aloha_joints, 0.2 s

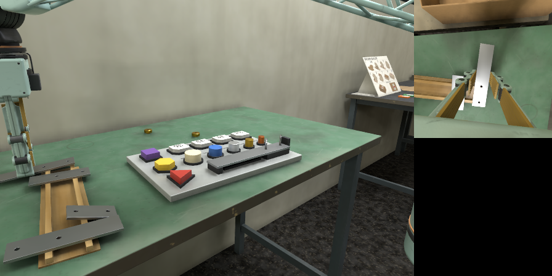R joints 41 68 41 0 70 -30, 849 -703 888, 0 -1 -100, -18 -98 1, 43. Torso joints 107. Base. Camera 891 67 1153, -58 -76 -31, -79 61 0
[0.708, 1.184, 0.723, -0.002, 1.228, -0.526, 0.25, 0.107, 0.000, 0.000, 0.000]

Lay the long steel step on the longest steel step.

[0.709, 1.181, 0.724, -0.003, 1.229, -0.526, 0.17, 0.107, 0.000, 0.000, 0.000]
